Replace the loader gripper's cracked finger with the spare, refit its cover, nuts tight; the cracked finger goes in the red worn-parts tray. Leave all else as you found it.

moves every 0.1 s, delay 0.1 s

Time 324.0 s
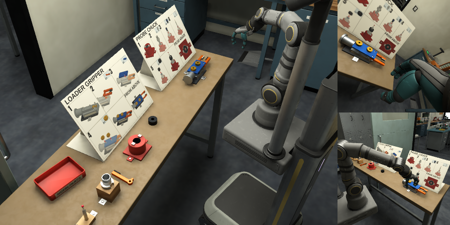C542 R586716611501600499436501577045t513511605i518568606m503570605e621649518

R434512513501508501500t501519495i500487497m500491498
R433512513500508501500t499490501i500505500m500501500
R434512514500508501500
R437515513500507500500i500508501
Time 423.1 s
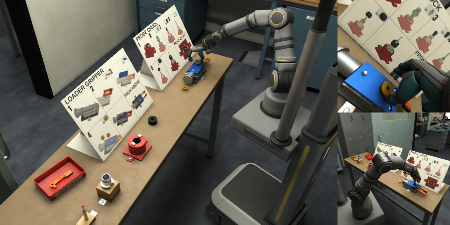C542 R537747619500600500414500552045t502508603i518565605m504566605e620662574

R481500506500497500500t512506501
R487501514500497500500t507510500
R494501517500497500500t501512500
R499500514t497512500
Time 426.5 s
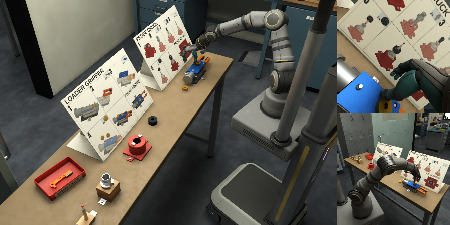C542 R530747621500600500412500547037t517515604i518565605m504566605e618667579

R520501506t493498500
R519500501500496500500t495495500
R515499501499489500500t497492500
R509494502499484500500t499489501
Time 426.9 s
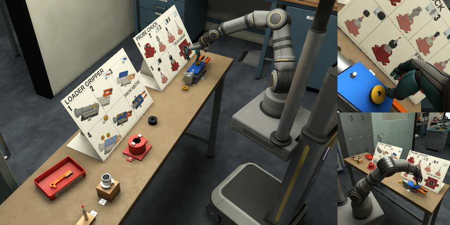C542 R535747625500600500411500547030t510522604i518565605m504566605e622667580

R504488502500481500500t502494500
R503486496500480500500t503498500
R505489487500480500500t503500500
R507494481500480500500
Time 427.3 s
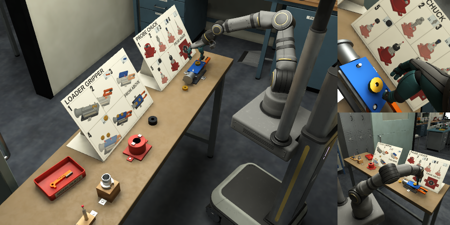C542 R538744625500600500404500527040t510513604i518565605m504566605e629672585

R507499480500480500500t501500500
R506504484500480500500
R503509491499480500500
R502512497499480500500
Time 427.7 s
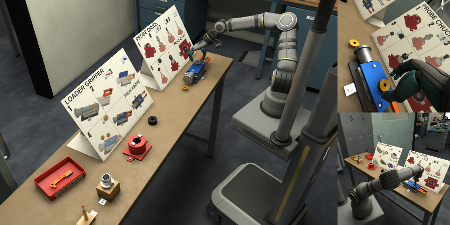C542 R540743618500600501400500503040t512513604i518565605m504566605e635676588

R500511500499480500500
R500508500500484500500t500505500i500495500m500495500
R500504500500490500500
Ri500495500m500495500
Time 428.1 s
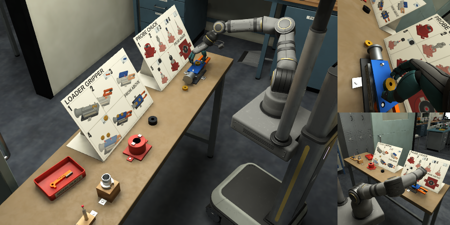C542 R540746617500600500402500479038t512514604i518564605m504565605e635685593

Rt500504500i500495500m500495500
Rt500504500i500495500m500495500
Ri500495500m500495500
Rt500499500i500495500m499495500
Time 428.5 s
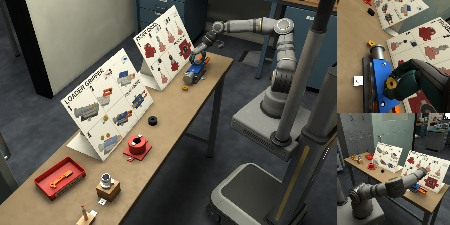C542 R540747617500600500403500475026t512518604i518557605m504558605e635686594

Rt501503499i500498499m500499499
Rt501512498i499494498m500497499
Rt502520495i499489496m500495498
Rt502521494i499488496m500494497
R499500500500502500500i500486496m500492497
R499499500500511500500t501514496i500490497m500495498
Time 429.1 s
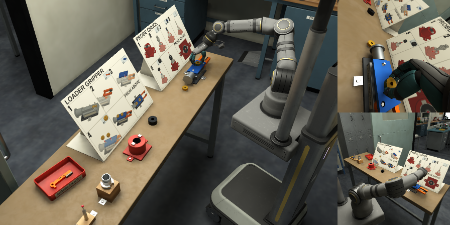C542 R540747617500600500403500476022t512521604i518555605m503555605e635686594

R499499500500522500500t501514497
R499499500500531500500m501496499
R499500500500536500500t503515496
R499500500500538500500
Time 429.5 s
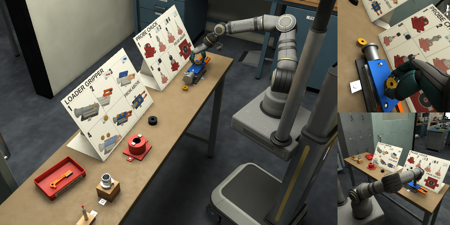C542 R540747617500600500400500502022t510520604i518554605m503555605e635679590

R499500500500538500500
R499501500500538500500t506517496
R500501500500538500500t507519495i499490497m500494498
R500500501500538500500t509521494i498489497
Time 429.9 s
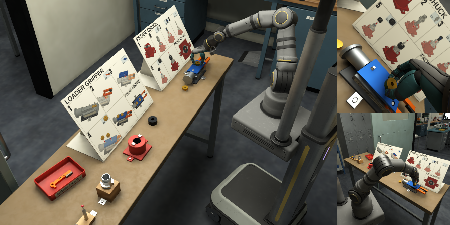C542 R540747617501600499411501547022t508520604i519553605m504556605e626663576

R500499501500536500500m500493498e462484459
R501498503501529500500m500491497
R502498503501522500500t505519494i499491497
R501500501500497500500
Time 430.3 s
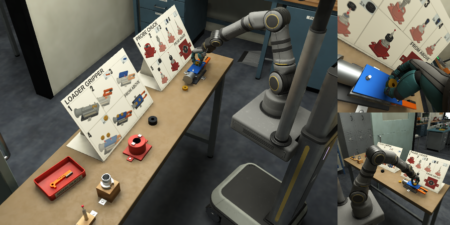C542 R539747617500600499436500577019t512522604i518551605m504556605e612657562

hold
hold
hold
hold
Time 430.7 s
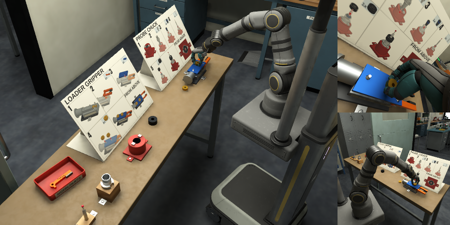C542 R539747617499600499432500573019t513522604i518552605m503556605e612656562

R502500502500506499500
R502499503500512499500
R503499504500517499500
R504499505500518499500
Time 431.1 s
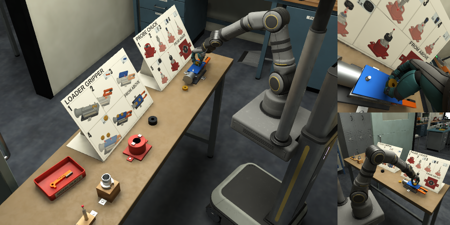C542 R539747617500600499438500578019t512522604i518551605m504556605e611656561

R504499505500517499500
R504499504500516499500
R504499504500515499500
R504499504500514499500
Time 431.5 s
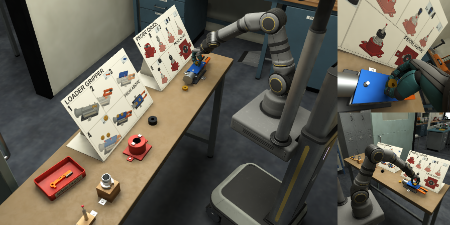C542 R539747617500600499454501589019t511522604i518551605m504557606e608656558

R504499504500514499500
R504499504500515500500
R502499501500496500500
Rt509520494i499493498m500490496
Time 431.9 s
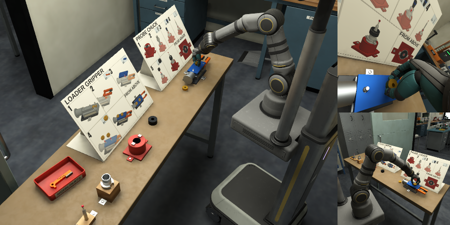C542 R539747617499600499467500594020t509521604i518550604m504557606e605657557

R502499501
hold
hold
Rt504510498i499496499m500495499
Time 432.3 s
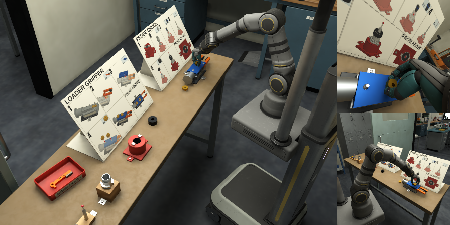C542 R539747617499600499459500591020t511522604i518551605m504557606e606656557

Rt496498500i500501500m501500500
Rt493494501i500502500m500501500
R503498501t494495500i500502500m500502500
R502490500500500499500t496496500i500502500m500502500
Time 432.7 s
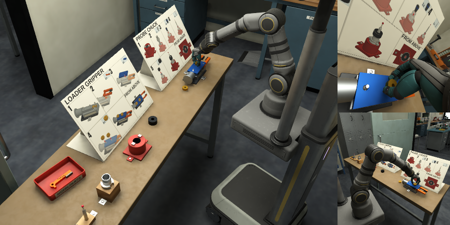C542 R539747617499600499459500591022t514521604i518552605m504558606e606656557

R500482497501499499500t498497500i500503500m500503500
R493478484501493499500t500492500i500511500m500507500
R486480469500486499500t501494500i500511500m500506499
R480487455500481499500t501497500
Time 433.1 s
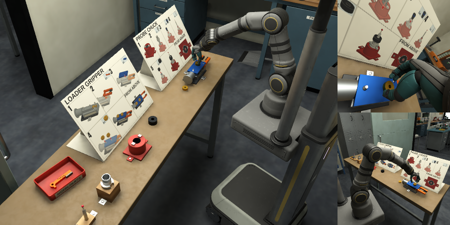C542 R538741614500600500455500589034t511515604i518560605m504563606e608655555

R477494448500479500500m499501499
R475499444500478500500t501500500
R474502444499478500500
R476508448499478500500
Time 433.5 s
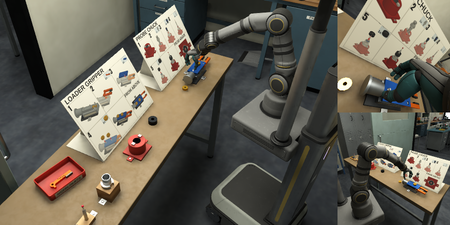C542 R530739596500600501434500575039t512513604i518565605m503565605e611653550

R480516455499478500500
R487525470499479500500
R493530484499480500500
R497527495500486500500
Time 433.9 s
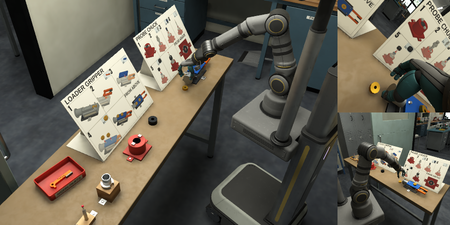C542 R523745581501600500417500555039t513513604i518565605m503565605e609653549

R499521500
R500513500
hold
hold
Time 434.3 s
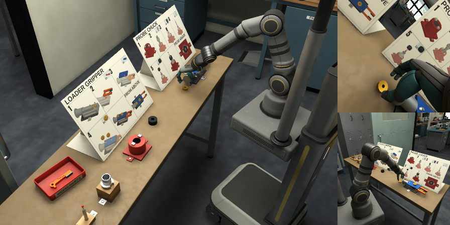C542 R523752580501600501412500547039t513513604i518565605m503565605e605655552

hold
R501506501499500501500
R500512502
R500517502
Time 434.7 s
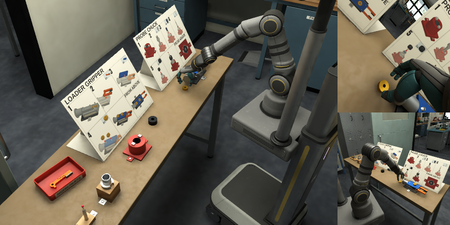C542 R523753580500600500412500547039t513513604i518565605m503565605e604655552

R500516501
R500512500
R500508500t500503500i500497500m500498500
R500505501t500505500i500495500m500496500
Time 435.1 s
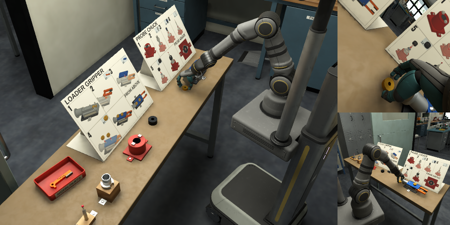C542 R523758581500600500412500547039t513513604i518565605m503565605e600657551

Rm500496500
Rt500504500i500495500m500496500
Rt500504500i500495500m500496500
Rm500496500
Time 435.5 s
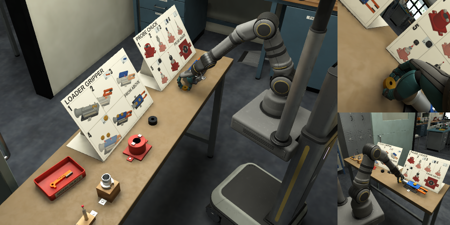C542 R523760581500600500412500547029t513518604i518559605m503561605e599657550

Rt500499500i500495500m500496500
Ri500501500m500496500
Rm500496501
Rm500496501
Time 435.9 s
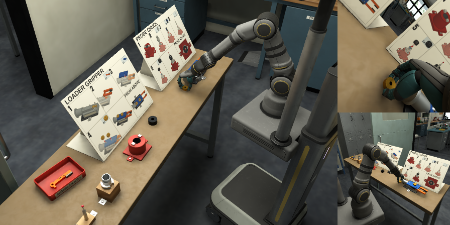C542 R522759581500600500412500547027t513517604i518558605m503555605e599657550

Rt500501500i500499500m501500500
Rt500506499i499495499m500499499
Rt501511498i499493498m500498498
R501498500t501513497i500492498m500496498
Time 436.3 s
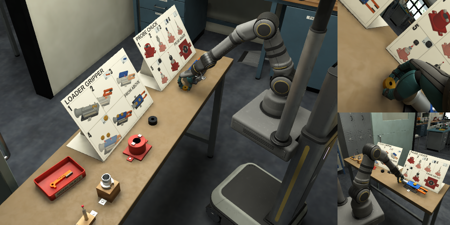C542 R523759581500600500412500547025t513518604i518557605m503555605e599657550

R501495501
R501488501m500496499
R500481501
R500476500
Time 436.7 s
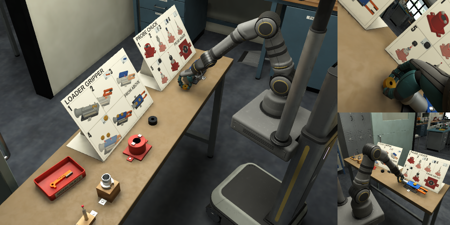C542 R523757581500600500412500547023t513520604i518556605m503555605e600657551

R500475500i499493498m501495498
R501482500
hold
hold
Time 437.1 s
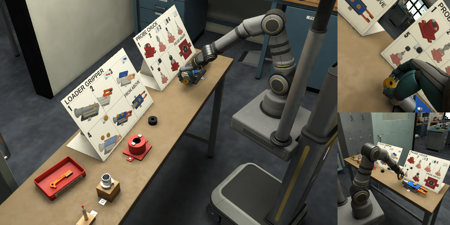C542 R523750581500600500412500547022t513520604i518556605m504555605e606655552

hold
R500492501
R501484502500498500500
R504475509500492500500
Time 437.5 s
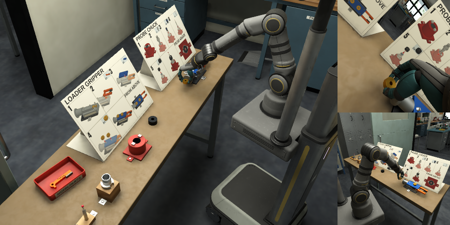C542 R523748581500600500412500547023t513520604i518556605m504555605e607655552

R508472518499485500500e528501524
R514477532499480500500e534508540
R518485542499477500500e537517552
R520492546500477501500e537525556
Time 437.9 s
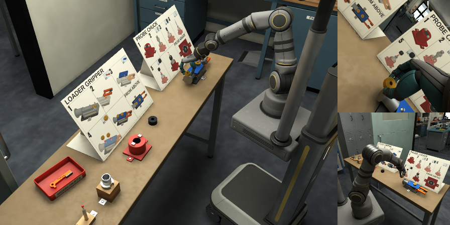C542 R526740587501600499405501531023t513520604i518556605m504555605e615655559

R520497544500477501500
R518502538500477501500
R514507531500477500500
R509511519500477500500
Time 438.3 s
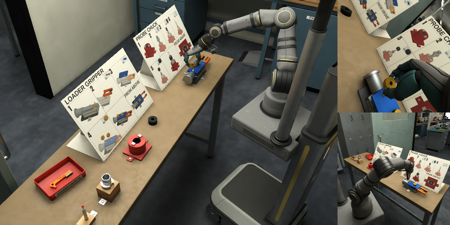C542 R532739602500600499400500503022t513520604i518556605m504555605e627664578

R504513510500479500500
R501509503500485500500
hold
hold
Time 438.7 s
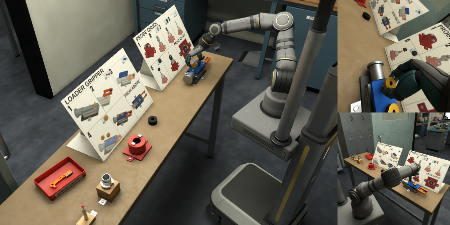C542 R534743606500600499402500480022t513520604i518556605m504555605e630675588

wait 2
R500501500
R499502499
R499503499
R500504499
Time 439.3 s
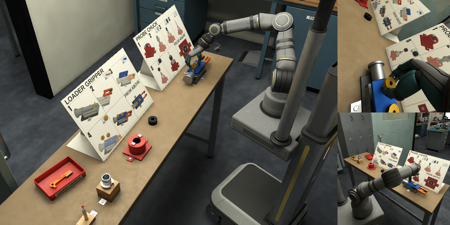C542 R534744606500600500402500479022t513520604i518556605m504555605e630676589

R500504500
R500504500
R500503500
R500502500500502500500
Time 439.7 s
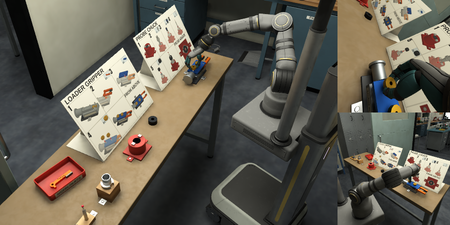C542 R534745605500600500402500480022t513520604i518556605m504555605e630676589

R500501500500510500500
R500500500500521500500
R500500500500531500500m500496499
R500501500500537500500
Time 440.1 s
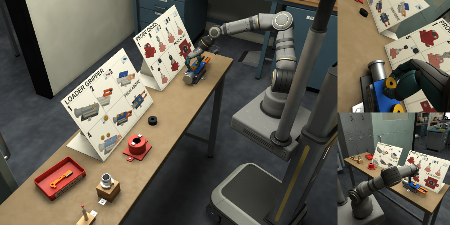C542 R534746605500600499400500490023t513520604i518556605m504555605e629673586

R500501500500540500500
R500501500500541500500
R500501501500541500500
R500500501501540500500e463482448
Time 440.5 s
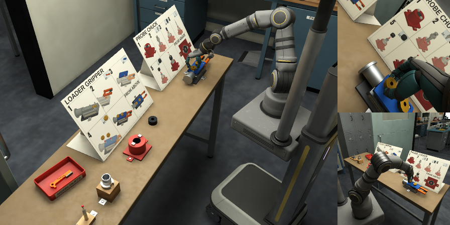C542 R534746605500600499407501536022t512520604i518555605m504555605e620659570

R500498501501537500500
R500498501501533500500
R500498501501523500500
hold
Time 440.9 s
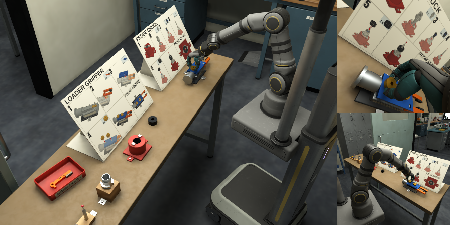C542 R534746605500600499432501573022t512520604i518555605m504555605e609655555

R500499501
R500499501500501500500
hold
hold
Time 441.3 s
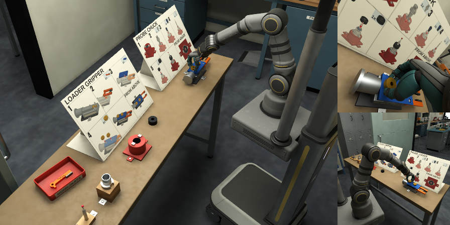C542 R534746605500600500440500580022t512520604i518555605m504555605e607655553

Rt502509499i500495499m500496499
R500499502t501503500i500498500m500499500
R497499506t500499500i500501500m500501500
R494500509
R489500507500499500500t500500499i500503500m500503500
R484500504500498500500t500502499i500503500m500503500
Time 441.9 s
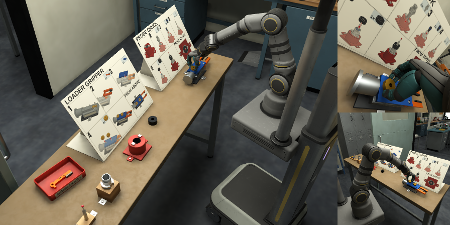C542 R533746607500600500440500580029t512514605i518555605m503556606e607655554

R481500505500497500500t501503499i500506500m500507500
R482500509500497500500t502505500i500507500m500508500
R488500516500497500500t502507500
R496501520500497500500t500509500i500504500
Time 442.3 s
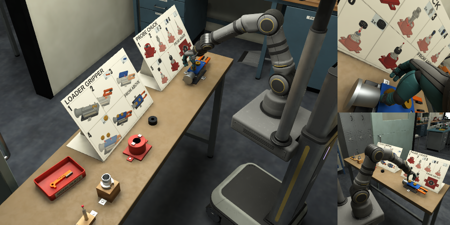C542 R527746608500600500438500578043t513506604i518562605m503562606e604657557

R505501519500497500500
R512501516500497500500t495507500
R518501509500497500500t493503500
R520501501500497500500t492499500
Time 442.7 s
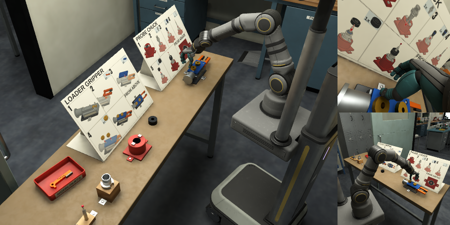C542 R527746614500600500435500576036t518517604i518565605m503565606e604659561

R517501492500497500500t493495500
R512502485500496500500t495492501
R504502481500496500500t498490501
R496501481t501489501
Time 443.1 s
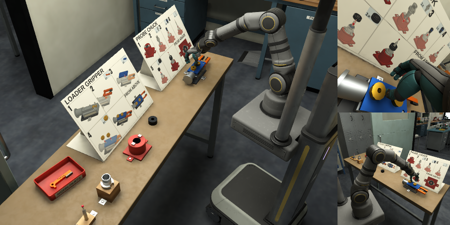C542 R532746613500600500432500574033t508519604i518565605m503565606e608657559

R488501484500497500500t504491501
R483501490499497500500t507494501
R481501499499497500500t510499501
R482500507499497500500t510504500
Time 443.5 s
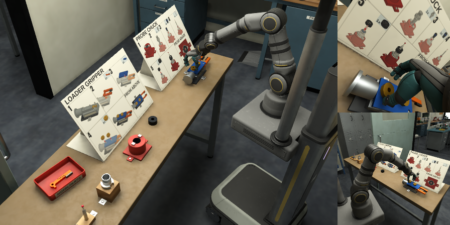C542 R530746607500600500430500571049t506504604i518565605m503565606e607656557

R488500514500497500500t508509500
R495500518500497501500t503512500
R504501518500497501500t499512500
R511501516500497500500t495510500
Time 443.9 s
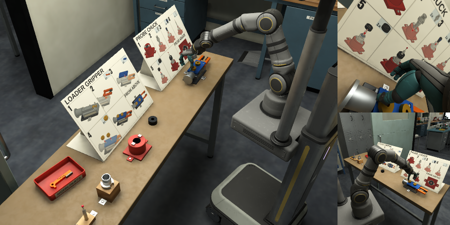C542 R525746610500600500427500568047t520505604i518565605m503565606e605659562

R517501509500497500500t492506500
R520502501500497500500t490501500
R518502492500496500500t490496500
R513502485t492491501
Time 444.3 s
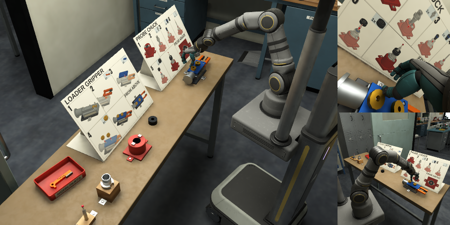C542 R529746614499600500425500566031t517522603i518565605m503565606e608658563

R505502481500496499500t496487501
R497501480t500486501
R488501484500497500500t504488501
R483501489499497500500t507493501
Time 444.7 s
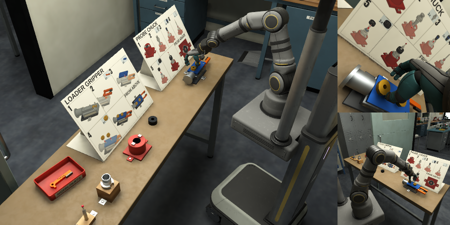C542 R532746609500600500422500563040t504513603i518565605m503565606e610656561

R481501498499497500500t509499501
R482500507500497500500t509505501
R487500514500497501500t507509501
R494501518500497501500t503512500
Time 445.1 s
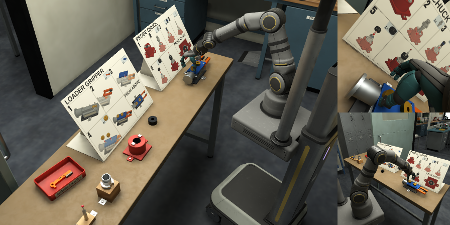C542 R526746607500600500420500560053t513500604i518565605m503565606e607658562

R504501518500497500500t498513500
R512501516500497500500t494511500
R518501510500496500500t492506500
R520502502500496500500t490500500
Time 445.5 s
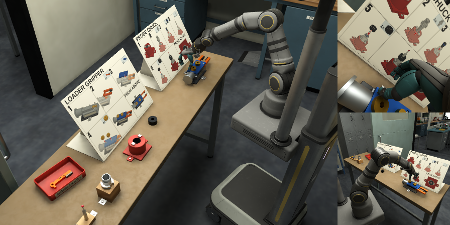C542 R525746612500600500418500558037t522516604i518565605m503565606e608660567

R518502492500496500500t489494500
R513502485t491490501
R505502481499497500500t496487501
R497501480500497499500t500487501
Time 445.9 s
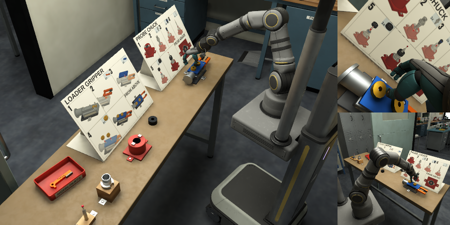C542 R531746611499600500416499554032t508521603i518565605m503565606e613658566

R488501484500496500500t505490501
R482500489500496500500t508494501
R481501499t510500501
R482500506499497500500t510506501
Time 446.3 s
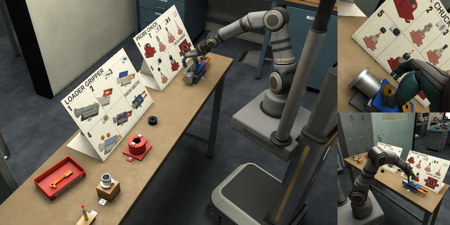C542 R529747606500600500414500551051t505502604i518565605m503565606e612658565

R488501514500497500500t506510501
R494500518500497500500t501513500
R499500515t497513500
Rt493511500
